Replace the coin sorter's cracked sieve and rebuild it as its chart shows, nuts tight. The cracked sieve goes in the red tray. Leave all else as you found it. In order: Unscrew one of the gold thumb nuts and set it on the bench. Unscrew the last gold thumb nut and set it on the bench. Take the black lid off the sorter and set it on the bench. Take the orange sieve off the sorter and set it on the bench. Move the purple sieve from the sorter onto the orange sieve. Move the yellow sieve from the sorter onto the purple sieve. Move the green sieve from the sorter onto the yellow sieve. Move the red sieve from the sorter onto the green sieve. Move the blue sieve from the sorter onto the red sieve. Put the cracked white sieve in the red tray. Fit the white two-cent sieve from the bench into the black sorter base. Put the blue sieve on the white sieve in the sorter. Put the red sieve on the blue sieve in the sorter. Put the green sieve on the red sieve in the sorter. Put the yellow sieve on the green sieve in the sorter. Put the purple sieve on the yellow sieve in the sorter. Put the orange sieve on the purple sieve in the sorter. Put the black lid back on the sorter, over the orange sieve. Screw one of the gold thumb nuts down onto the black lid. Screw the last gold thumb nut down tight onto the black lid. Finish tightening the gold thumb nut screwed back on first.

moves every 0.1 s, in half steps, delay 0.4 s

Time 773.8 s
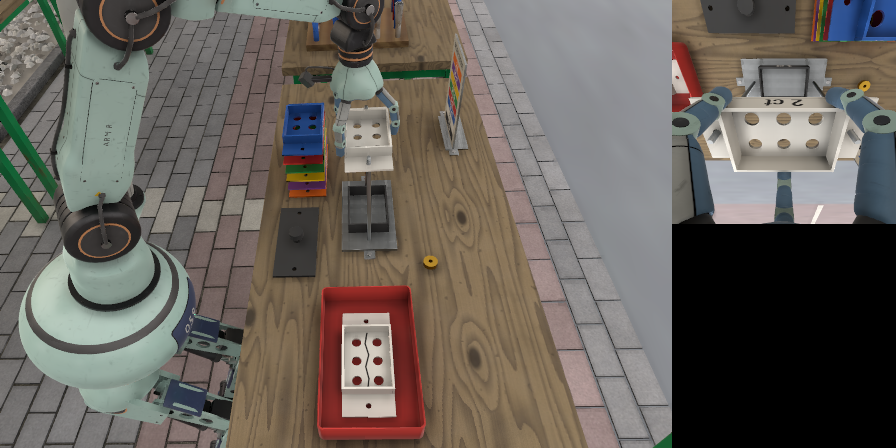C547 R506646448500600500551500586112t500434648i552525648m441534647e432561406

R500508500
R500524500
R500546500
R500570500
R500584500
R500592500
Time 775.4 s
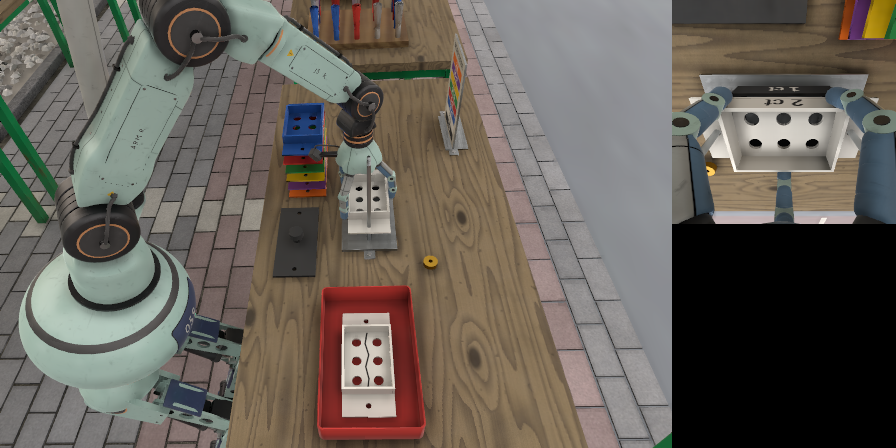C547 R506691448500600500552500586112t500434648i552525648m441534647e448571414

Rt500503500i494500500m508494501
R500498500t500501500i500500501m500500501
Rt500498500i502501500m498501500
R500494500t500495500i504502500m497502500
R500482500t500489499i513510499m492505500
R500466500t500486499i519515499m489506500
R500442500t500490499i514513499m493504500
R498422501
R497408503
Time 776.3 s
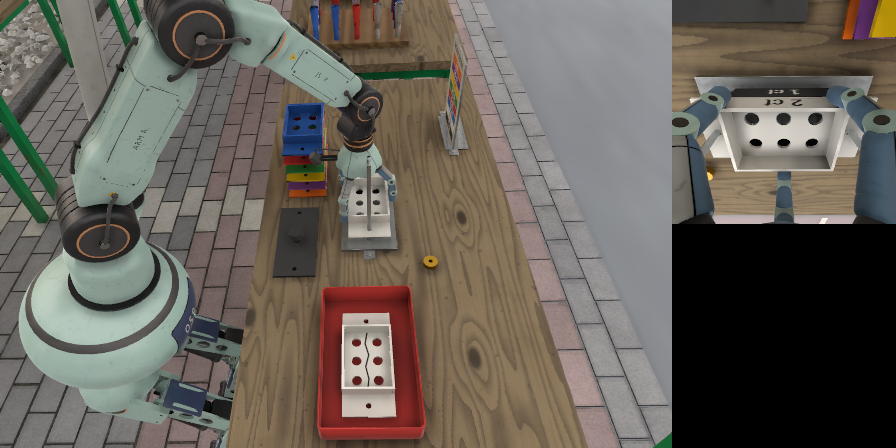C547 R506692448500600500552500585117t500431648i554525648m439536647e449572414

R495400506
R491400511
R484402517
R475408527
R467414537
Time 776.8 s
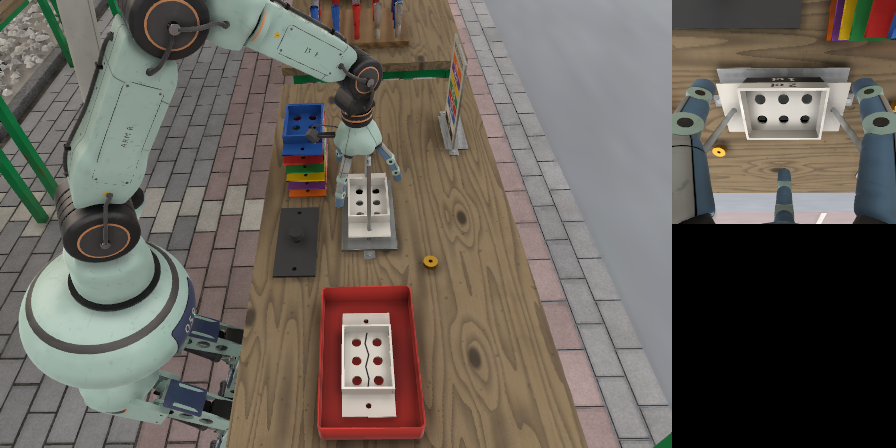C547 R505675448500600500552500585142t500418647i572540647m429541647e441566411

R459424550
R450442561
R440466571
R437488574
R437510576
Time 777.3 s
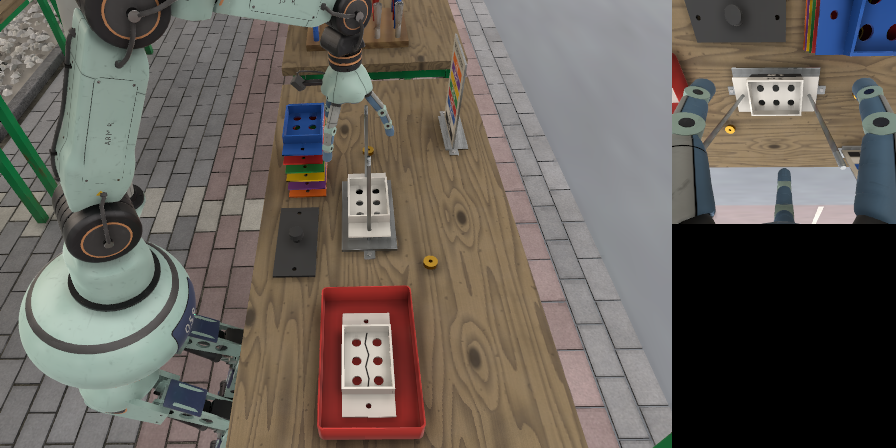C547 R500649454500600500552500586142t500418647i572540647m429541647e431560407

R439528573
R442544570
R446556562
R455564551
R466568540
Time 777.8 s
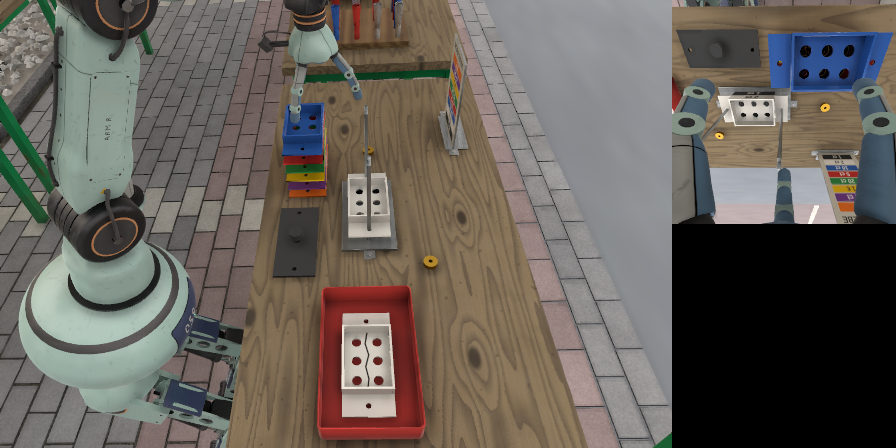C547 R484641473501600500552500585142t500418647i572540647m429541647e426559411

R482556522
R492538509502498499500
R499520502
hold
hold
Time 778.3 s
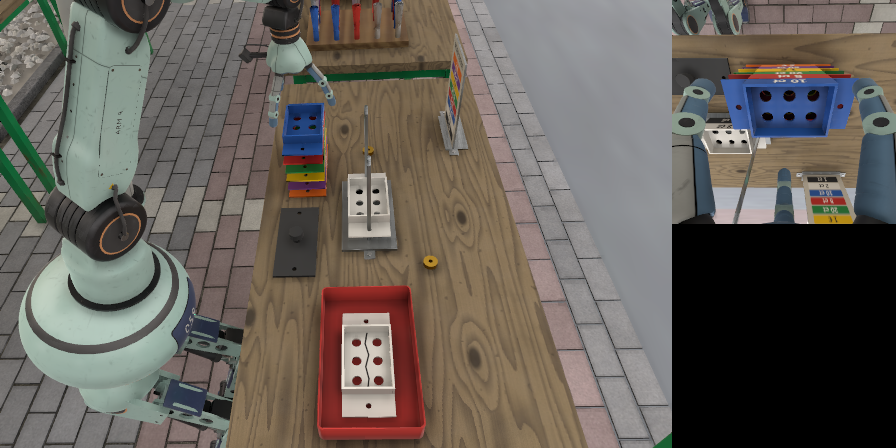C547 R471656488500600499552500585142t500418647i572540647m429541647e428562420

hold
R502514499t500512500i489495500m510494500
R502528499
R502534499t500510499m509494499
R500532500t500507499i493496499m509495499
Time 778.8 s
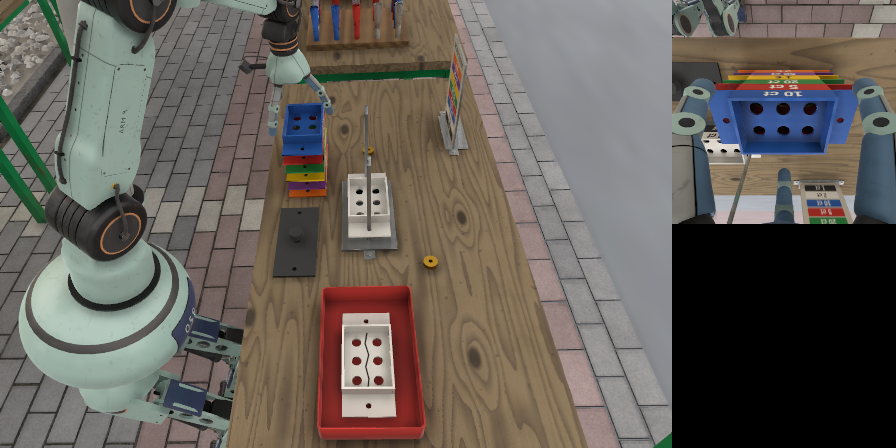C547 R470662490500600500551500586142t500418647i572540647m429541647e429563421

R500520500t500506500i492495499m499500500
Rt500500501i491495499
Rt500492500i490495500
Rt500499500i497499501m509495501
Rt500507501i493497502m516491502
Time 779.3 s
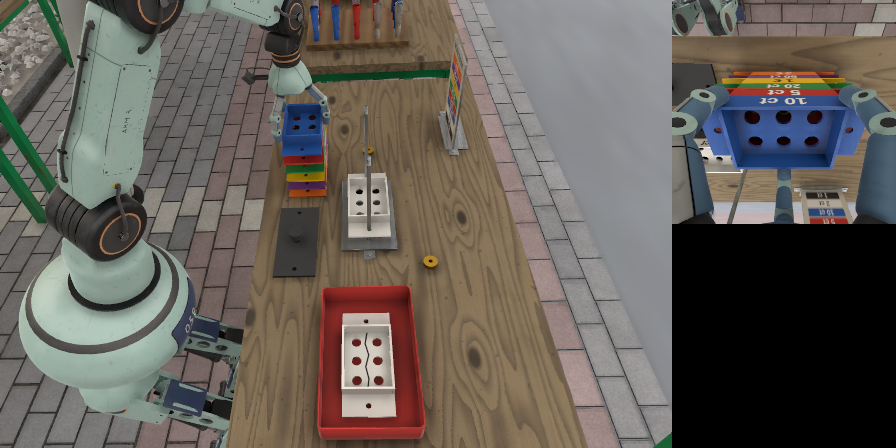C547 R470669490500600500551500586120t500432647i559534647m440535646e431564423

Rt500513501i488494501m521488501
hold
Rt500509501
hold
hold
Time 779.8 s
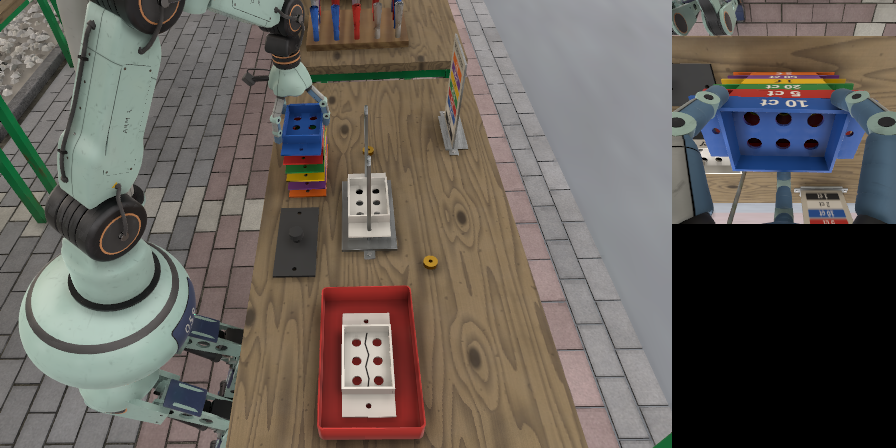C547 R470669490500600500551500586116t500432647i553529647m440535646e431564424

R500484500
R501466498
R510442486
R523426472
R537422457
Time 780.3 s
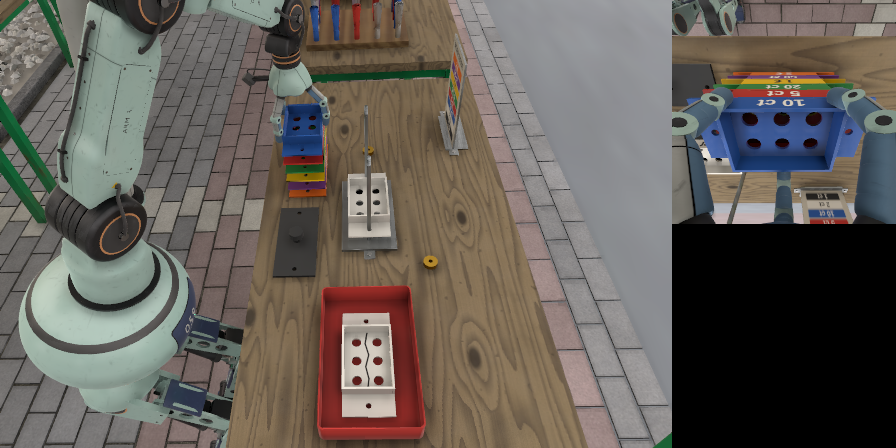C547 R470669490500600500551500586112t500435648i552525647m441534646e431564424

R548428444
R555436435
R559444432498500501500
R562452429
R565458426
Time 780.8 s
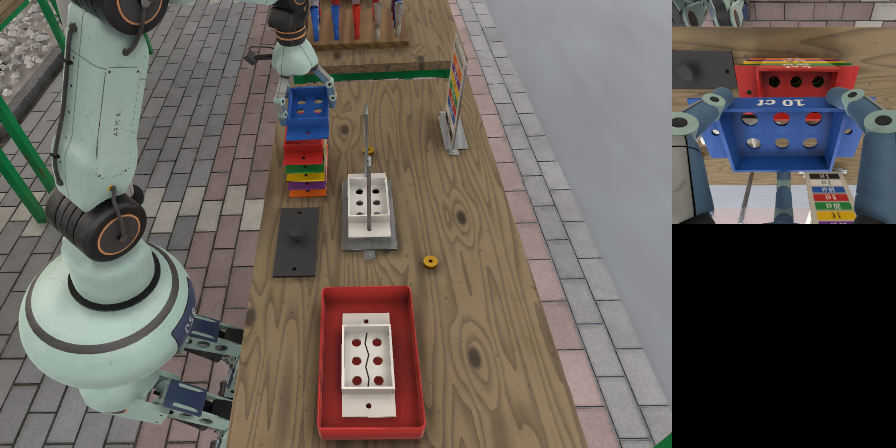C547 R476651483500600501551499586112t500435648i552525647m440534646e428561417

R565464426i487499501m518490502
R565472426
R559488432
R550504443
R531518463499502498500i488500500
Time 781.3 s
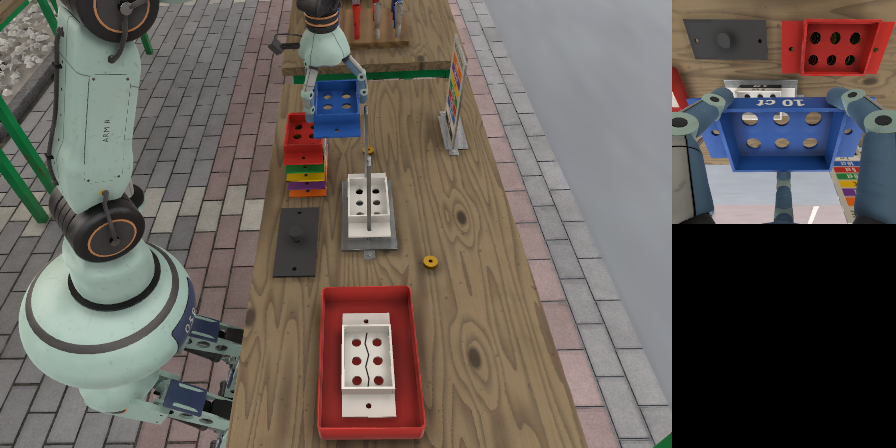C547 R493638463500600500551500586111t500435648i552525647m440534646e427559408

R512526486
R503518497
hold
hold
Ri488500500
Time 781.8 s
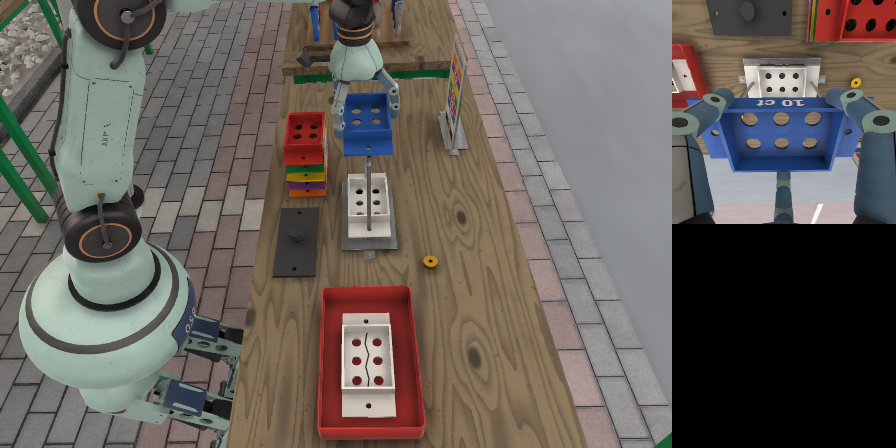C547 R506638449500600501552500586111t500436648i552525648m440534646e431560406

Rm519490502
R498504501
R498508501
R498508501i487500500
R500508500
R500508500
R500510500
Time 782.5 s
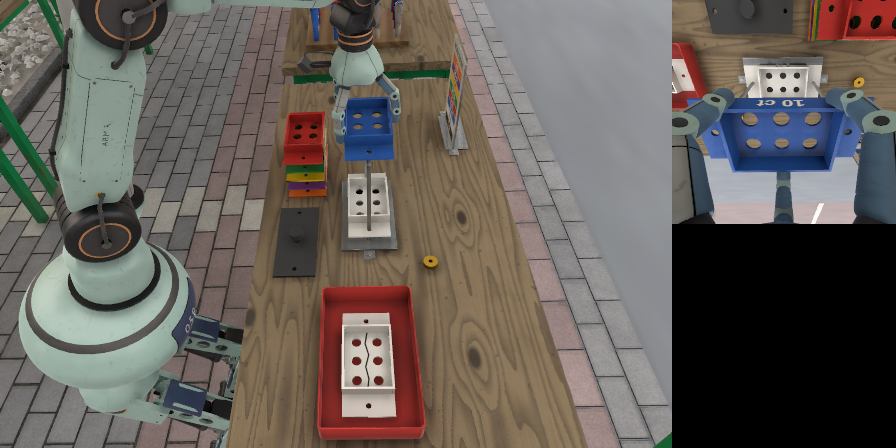C547 R506640449500600500552500585111t500436648i552526648m440534646e431560406

R500510500
R500508500i487500500m520491502
R500508500
R500510500
R500510500i487501500
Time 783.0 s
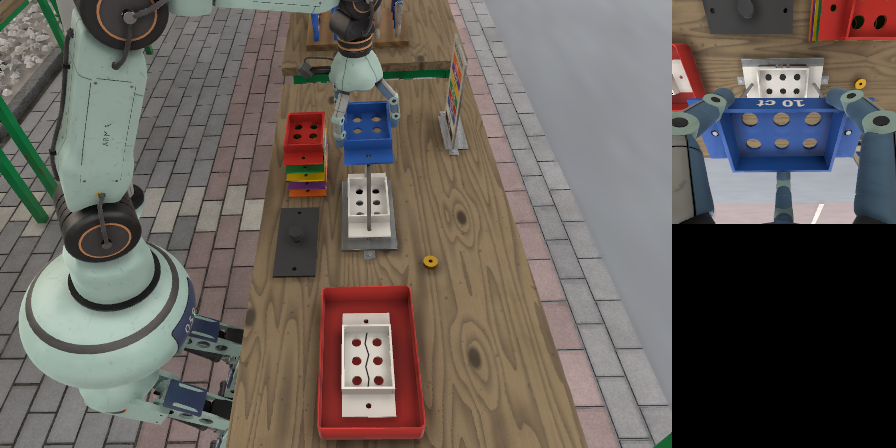C547 R505642449500600500552500586111t500436648i551526648m440534646e432560406

R500508500
R500508500
R500508500
hold
R500502500
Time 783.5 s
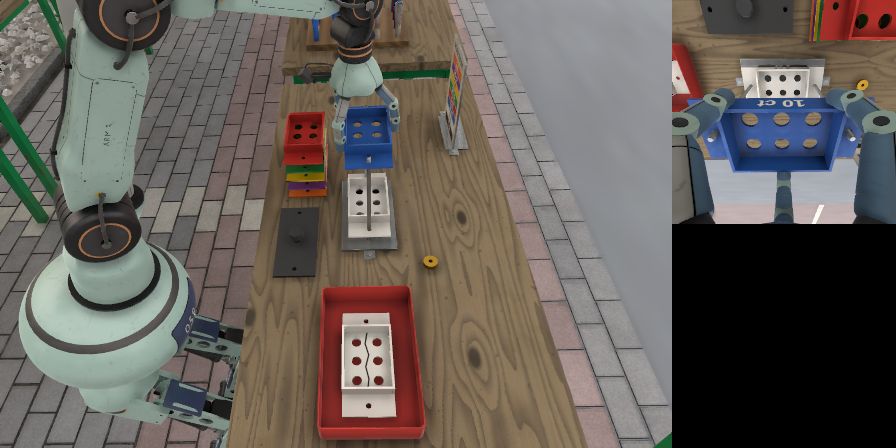C547 R505645449500600500552500585111t500436648i551526648m440535646e432561406

hold
hold
R500512500
R500528500
R500550500t499504501
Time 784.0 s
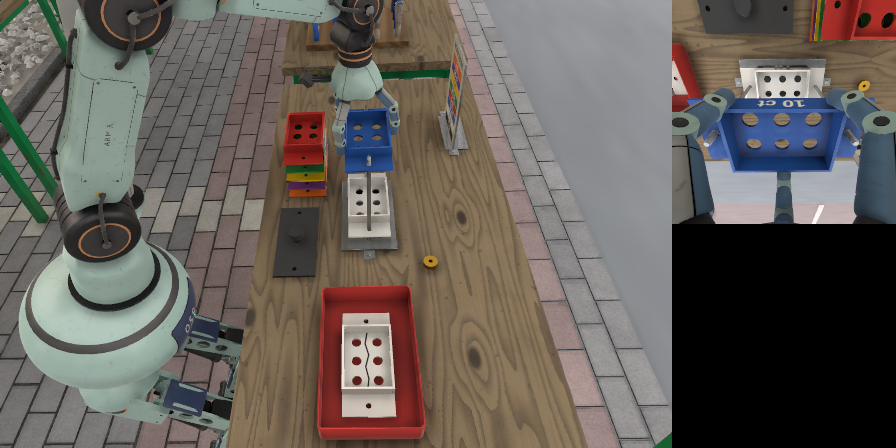C547 R506647449500600500552500586111t500436648i551526648m440535646e433561406

R500566500
R500578500t499504500
R499582498t499504500m521491502
R499584498t499504500
R500584500t499504500
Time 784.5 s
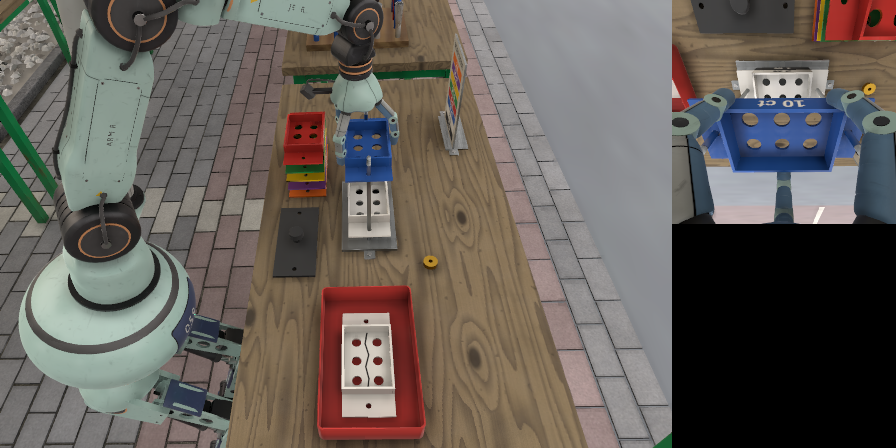C547 R505655449500600500552500586111t500436648i551526648m440535646e434562407

R500572500t499504500
R500560500t499504501
R500542500t499504501
R498524501t499504501
R500510500t499504500
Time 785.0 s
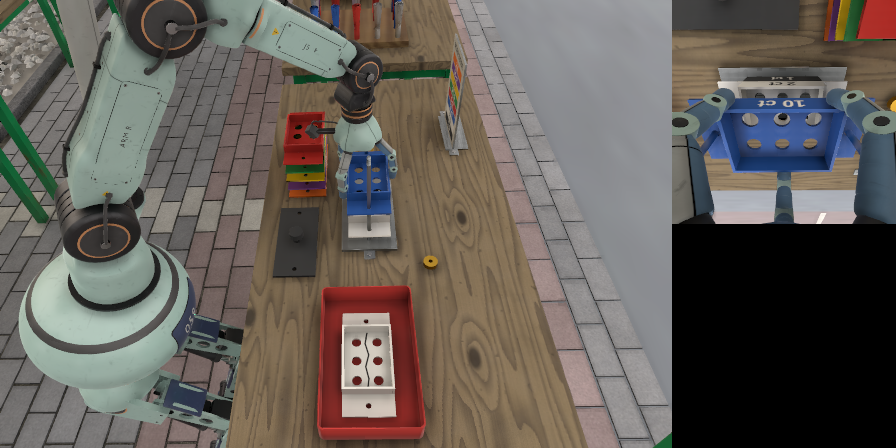C547 R505677448500600500552500585111t500437648i551526648m440535646e442567411

Rt499504500
R500500500t499504500
Rt499504500
Rt499503500i491499500m516493502
Rt500501500i497500500m505498501
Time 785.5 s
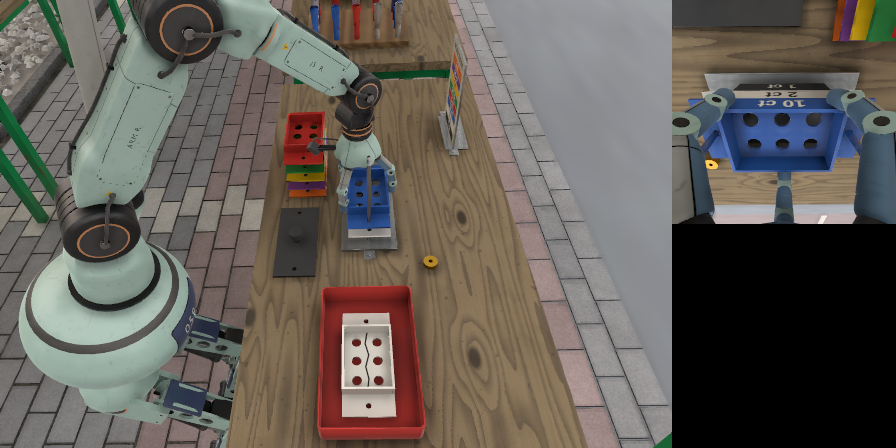C547 R505686448500600500552500585111t500437648i552526648m440535646e446570413

R500498500t500499500i501501500m499501500
Rt500497500i503502500m497501500
R500494500t500494500i504503500m496502500
R500482500t500482499i519513499m490505500
R500466500t500485499i516512499m492505500
R500444500i512510498m495503500
R498424501
R495408504t500499500
R490402509
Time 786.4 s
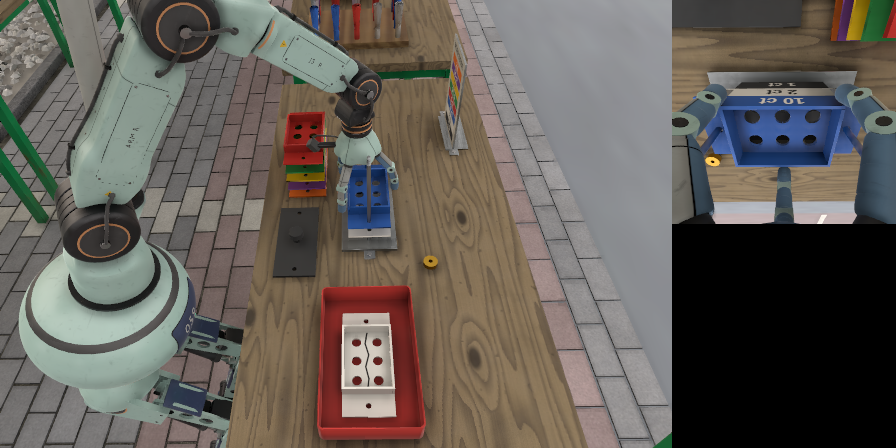C547 R505683448500600500552500585137t500424648i564534648m431540646e445569413

R483406520m501499500
R476408530
R465418542
R455430551
R446446562
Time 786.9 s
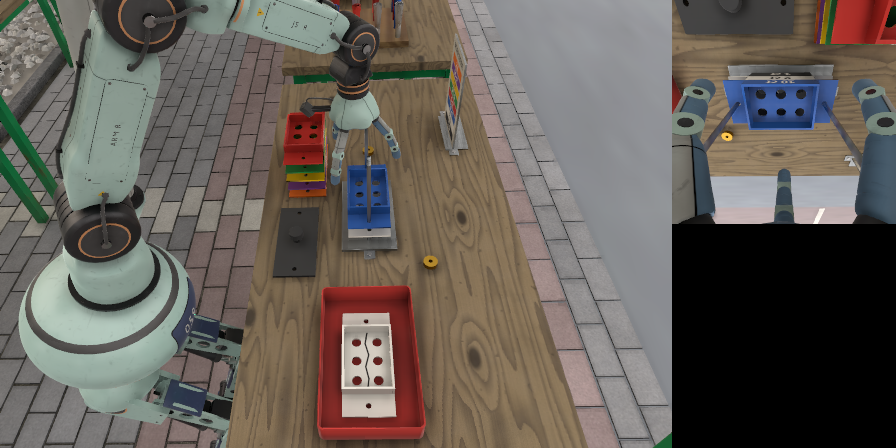C547 R504660450501600500552499585142t500418647i571541647m428542646e436563409

R440464571
R437486576
R437506576501498502500
R437528574
R443546567
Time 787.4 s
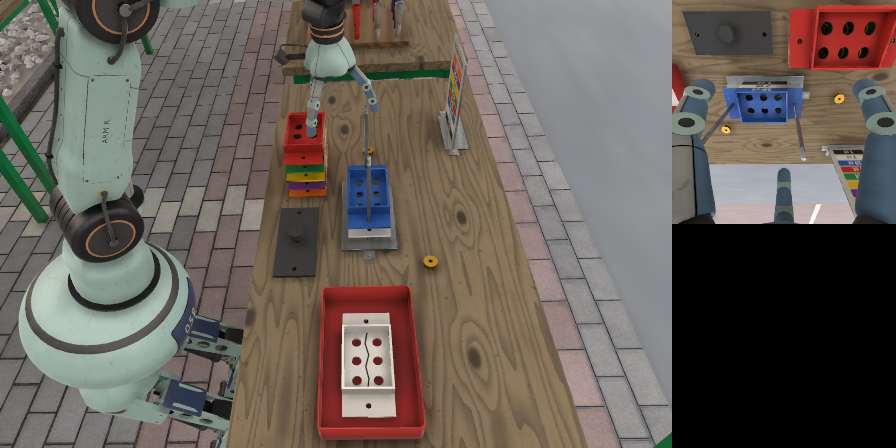C547 R492641464501600500552500585142t500418647i571541647m430541646e428559408

R450564557
R458576548
R473580533
R483578520
R490564509
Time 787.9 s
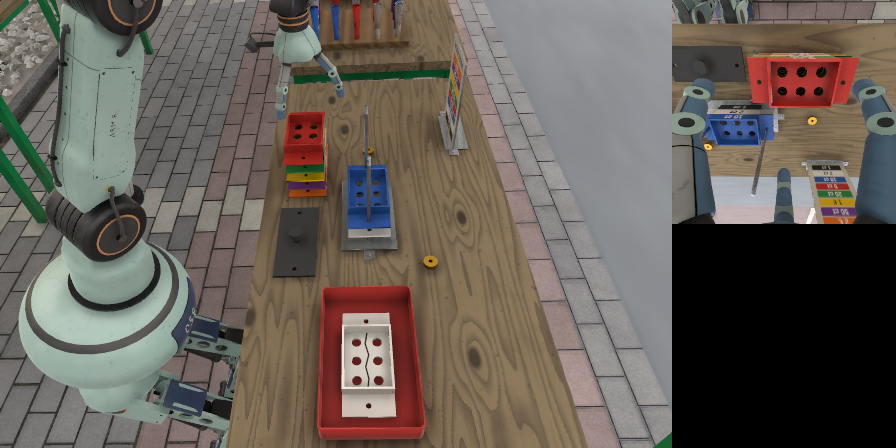C547 R476647483500600500551500586142t500418647i571541647m430541646e427560414

R497542503
R500520500
hold
R500500500
hold
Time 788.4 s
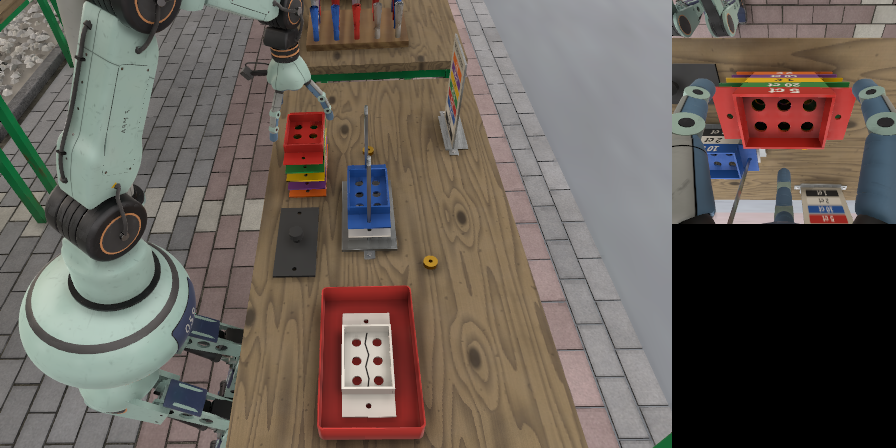C547 R470666490500600500551500586142t500418647i571541647m430541646e430564423

R500502500t500506499i494497500m506497500
R502514499t500512499i489494500m511494500
R502528499t500511500i490494500m511494500
R500534500t500510500i490495500m510494500
R500532500t500507500i490494500m510494500
R500520500t500506500i499500500m499500500
Rt500503500i499501500m502499501
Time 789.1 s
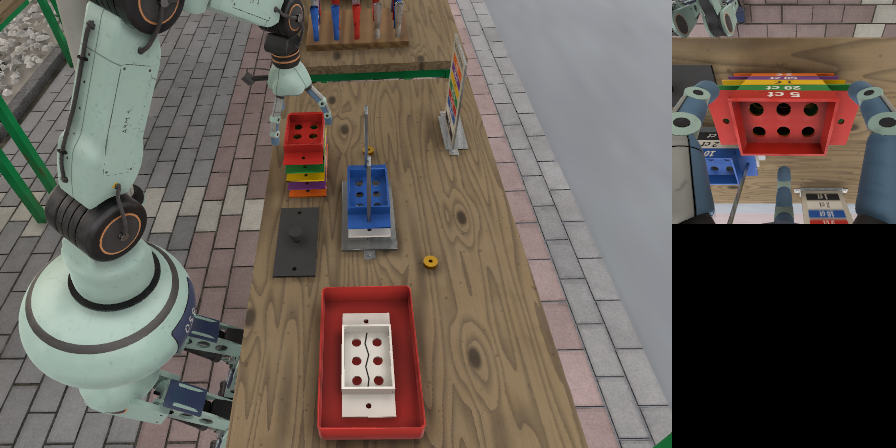C547 R470669490500600500551500586134t500424647i565537647m435538647e431564424

Rt500498501i494499501m510494502
Rt500502502i486494501m518490502
Rt500506502i483492501m521488502
Rt500509502i484494501m519490502
Rt500508501i486497501m519490501
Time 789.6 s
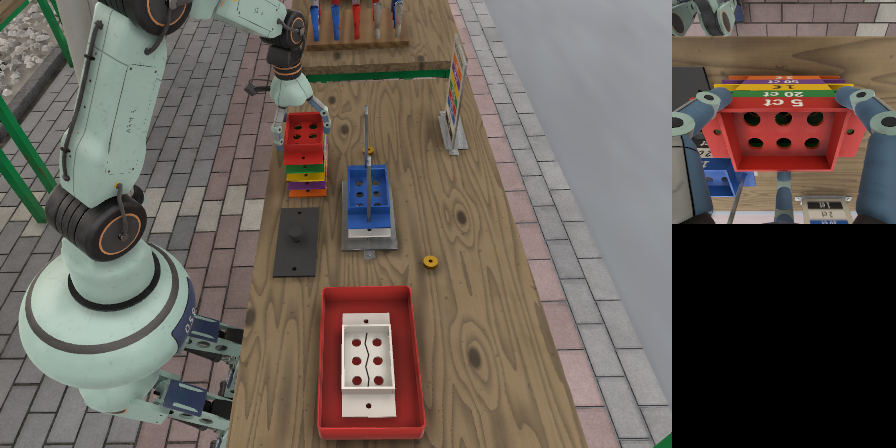C547 R470675490500600500551500586119t500434647i558532647m439535646e433566426

Ri486499501
hold
Ri486500500
R500500500
R500488500
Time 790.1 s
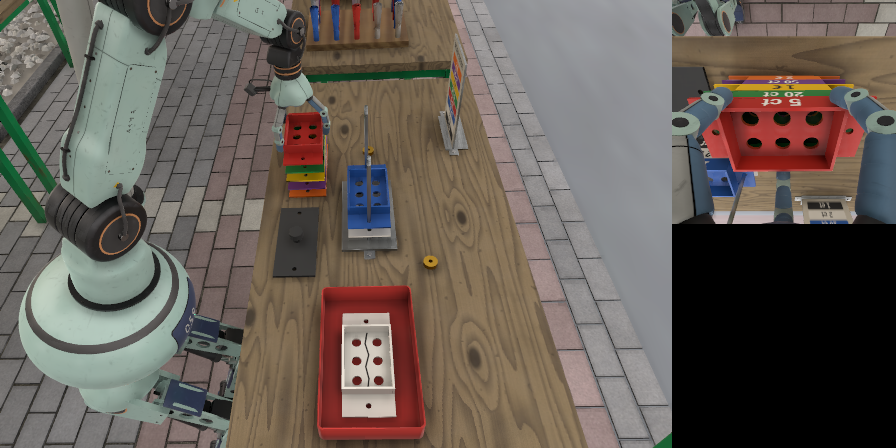C547 R470675490500600500551500586113t500435648i554528647m441533646e433566426

R501470498
R510446491i486501500
R517428480500502500500
R529422466
R540422454
R546428446
R548434444t499505501
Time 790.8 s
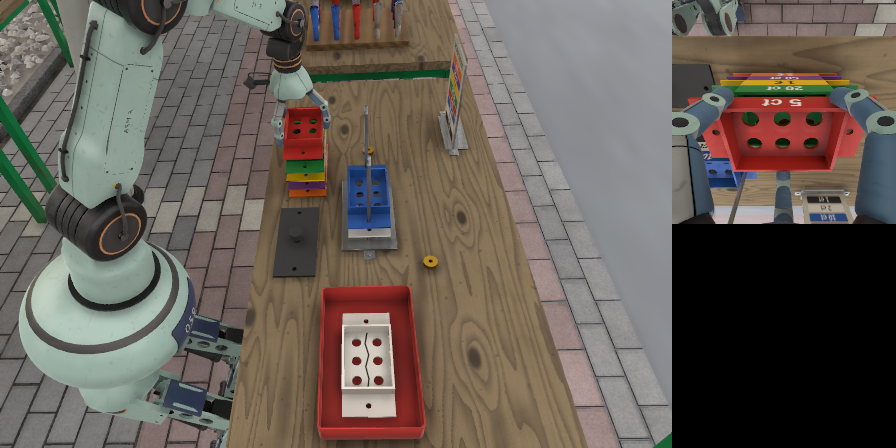C547 R471669489500600500551500586113t500435648i554528647m440533646e431564423

R551436441
R554442438t499504501m520489502
R557448434
R559452432t500506500i487494500m520490501
R559462432
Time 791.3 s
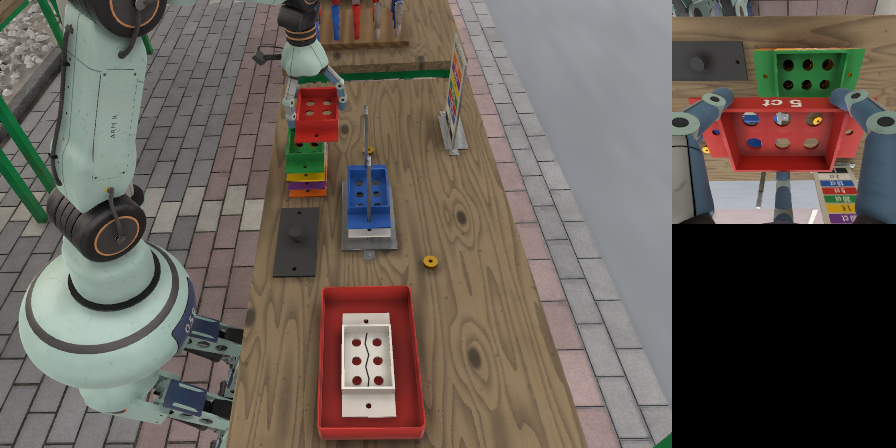C547 R481649476500600501552500586113t500435648i553529647m440533646e428560413

R557472433
R550494443i487498501
R540514454i486499501m519490502
R523528474i486500501
R508530491m518489502
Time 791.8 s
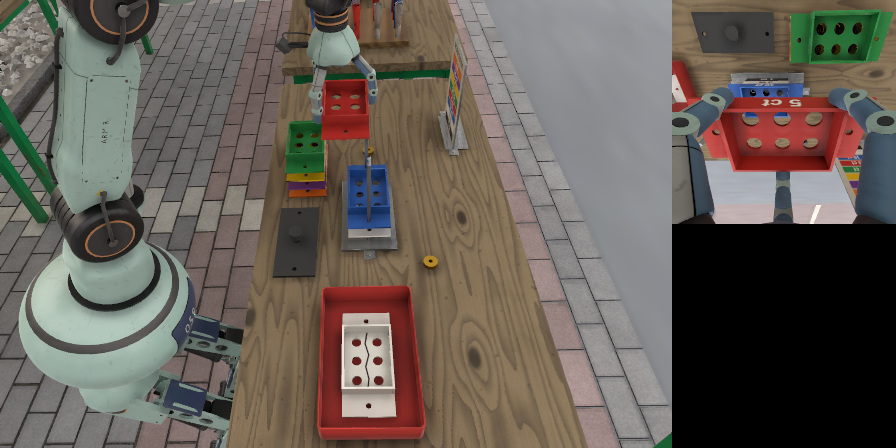C547 R497635458500600501552500585112t500435648i553526647m440533646e428559407

R500518500
Ri487500500
R500500500
hold
hold
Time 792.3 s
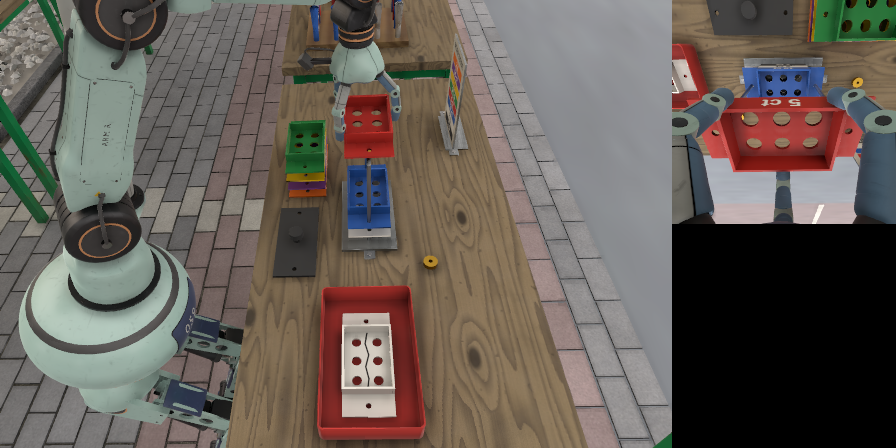C547 R506639448500600500552500585112t500436648i553526648m440533646e431560406

R498502501i487500500
R498506501
R498508501
R500510500
R500510500
R500508500
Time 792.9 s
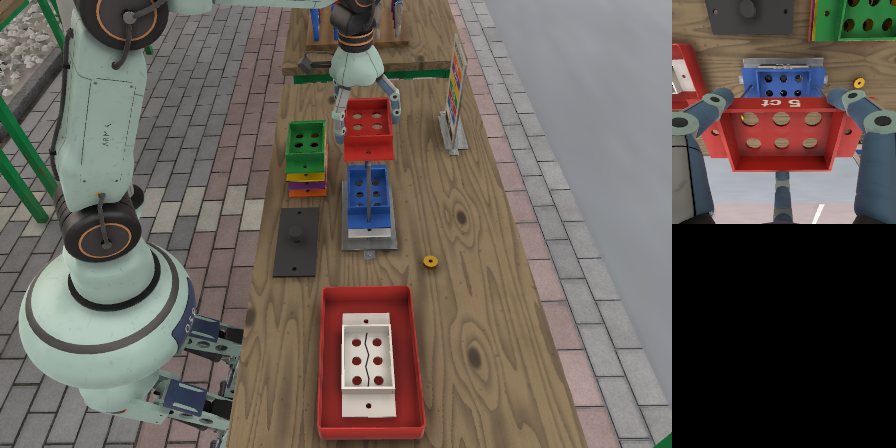C547 R506640449500600500552500585112t500436648i552526648m439533646e432560406

R500508500
R500508500
R500510500
R500510500i487501500
R500508500
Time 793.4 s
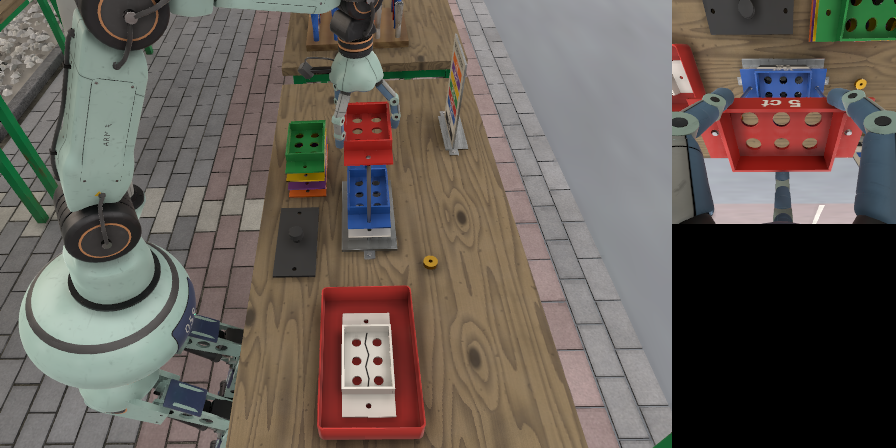C547 R506642449500600500552500585112t500436648i552527648m439533646e432561406

R500508500i488497500m521491502
R500510500
R500508500
R500504500m520490501
Rm519490501
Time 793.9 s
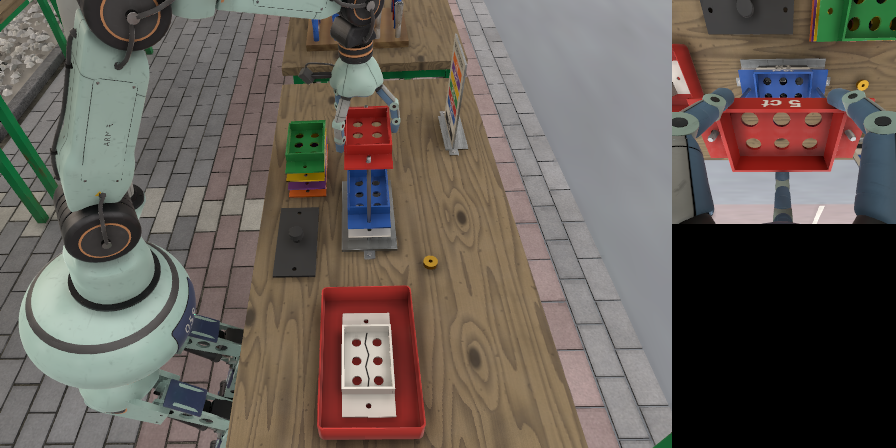C547 R506645449500600500552500585112t500436648i552527648m439533646e432561406

hold
Ri487499500
R500502500
R500514500
R500532500m519489501
R500554500
R500572500
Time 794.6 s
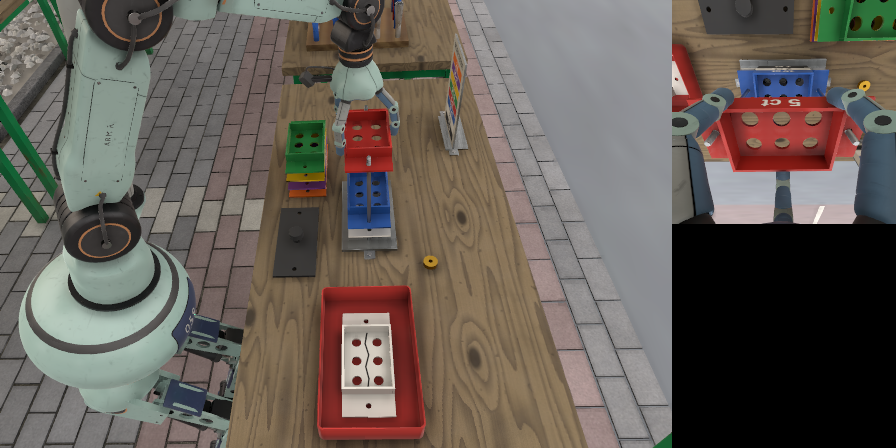C547 R506647449500600500552500585111t500436648i553526648m440533646e433561407

R500584500
R500588500
R502580499
R499568498i487500500m519489501
R500546500
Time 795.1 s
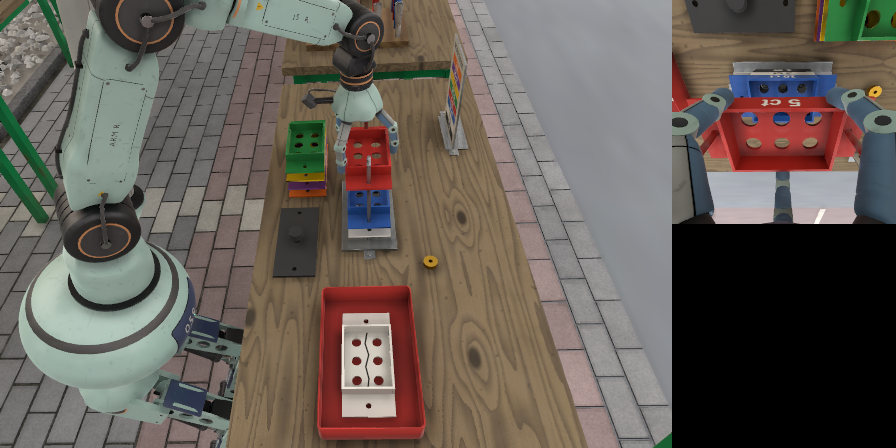C547 R506660449500600500552500585111t500436648i552525648m440533646e436563408

R500528500
R500512500
hold
hold
hold
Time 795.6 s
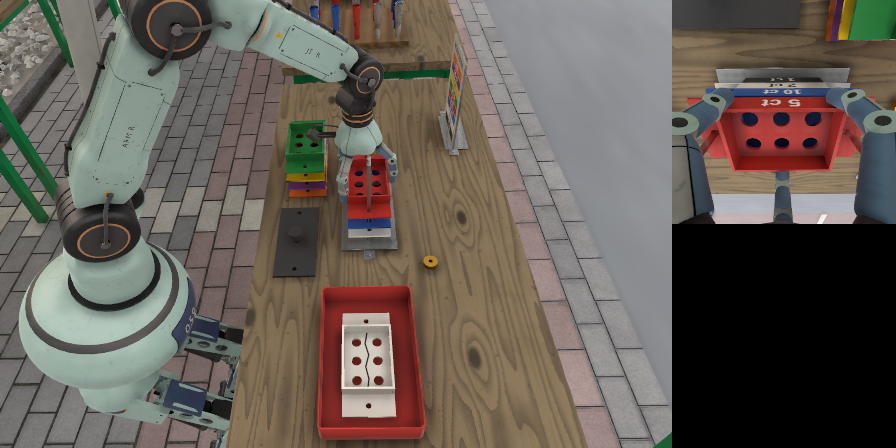C547 R506678448500600500552500585111t500435648i552526648m439533646e443567411

Rt500503500i494500500m509495501
R500498500t500501500i500500501m500500501
Rt500498500i502501500m498501500
R500494500t500495500i504502500m497502500
R500480500t500489500i512509500m493505500
R500462500t500485499i519515498m490507500
R499434502t500488499i514512499m494505500
R497412503
R491398511i501502500
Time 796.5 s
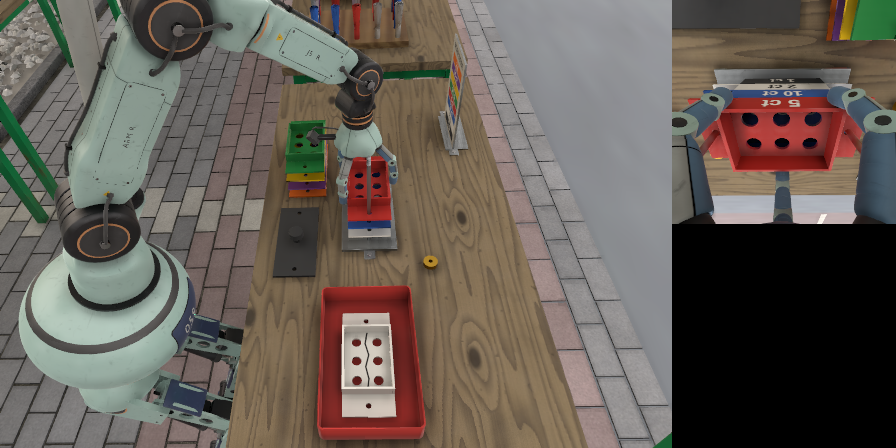C547 R506679448500600500552500585116t500433648i554526648m437534646e443568412

R481398520
R467404535
R455416551
R443442566
R435466576
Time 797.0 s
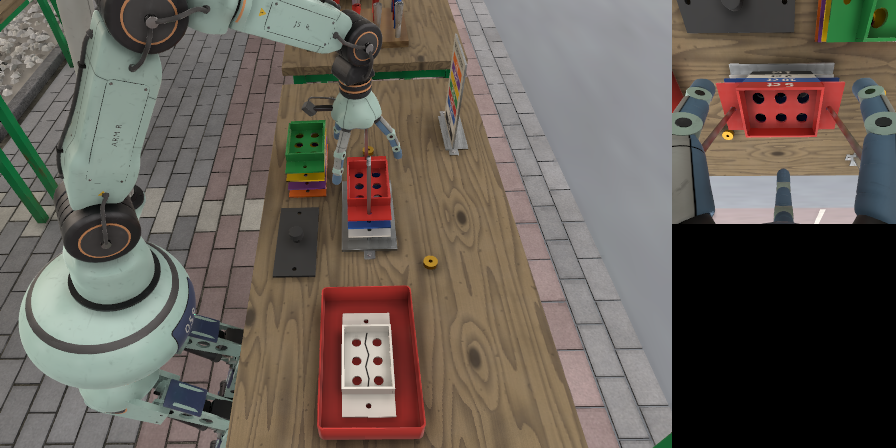C547 R505659450500600500552500585142t500418647i571540647m428540646e436563408

R431494582
R431520582
R434544579
R440560571
R449576559
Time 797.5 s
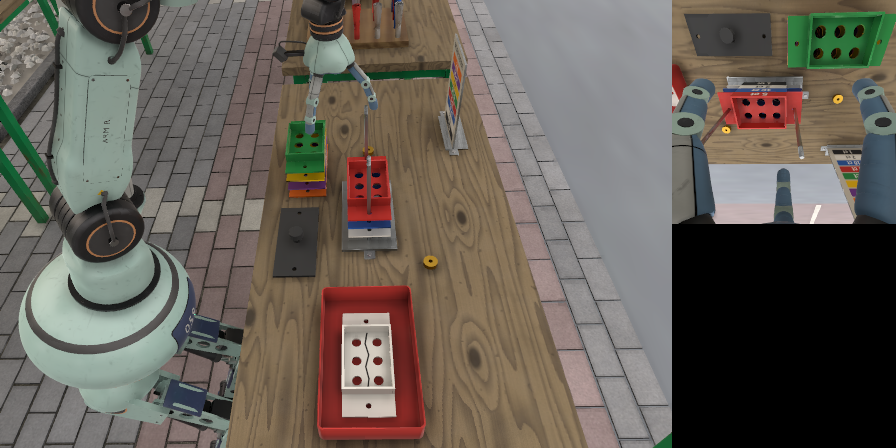C547 R491640464500600500552500585142t500418647i571541647m429540646e427559408

R458588548
R471594534502498501500
R482592522
R493570511
R497548503
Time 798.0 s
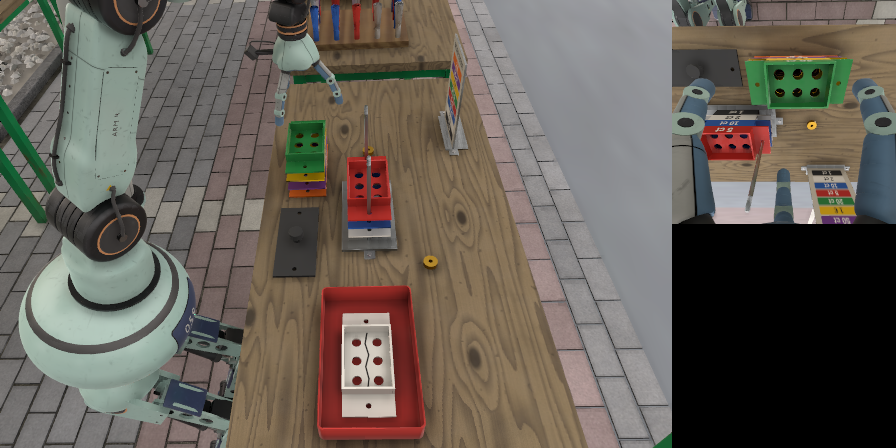C547 R474653484500600499552501585142t500418647i571541647m429540646e428561417

R499524498
R499508498
hold
hold
R502514501t500506500i495497500m506497501
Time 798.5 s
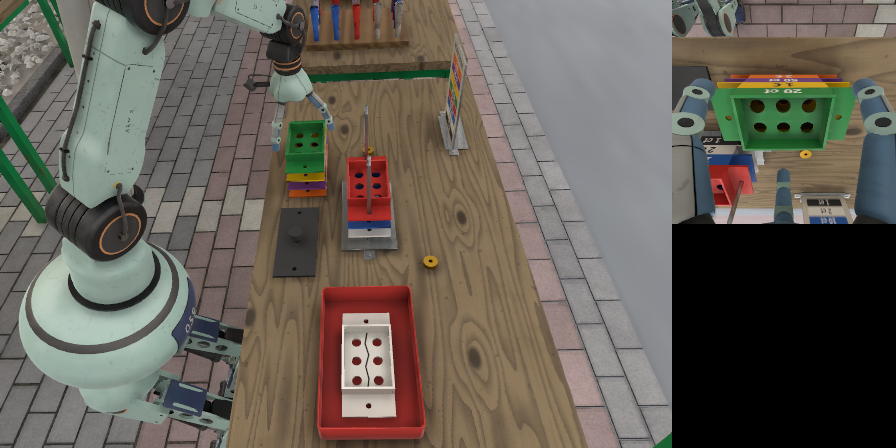C547 R470674490500600500551500586142t500418647i571541647m429540646e432566425

R502528501t500512500i489494500m512494501
R502534499500498500500
R502532499t500509499i491495499m509495499
R500520500t500506499i491495499m498501499
Rt500506500i501501500
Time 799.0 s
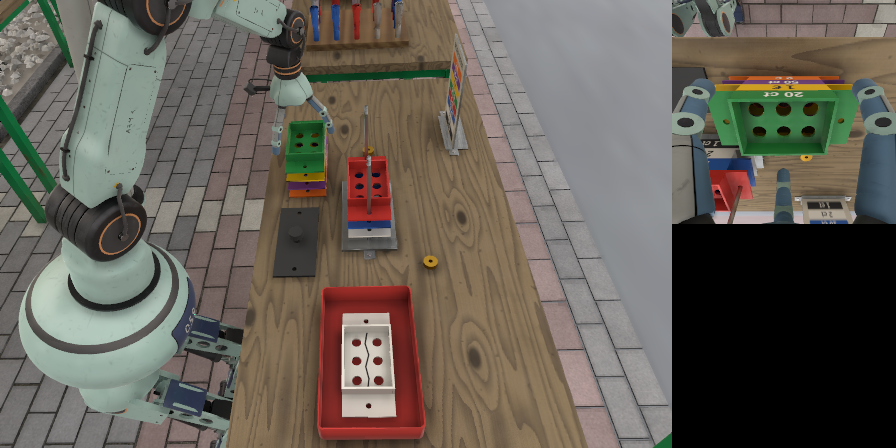C547 R470676490500600500551500586142t500419647i570540647m430540646e433566426

Rt500507500
Rt500508500
Rt500508500
Rt500499501i499499500m503499501
Rt500498501i492496501m509495502
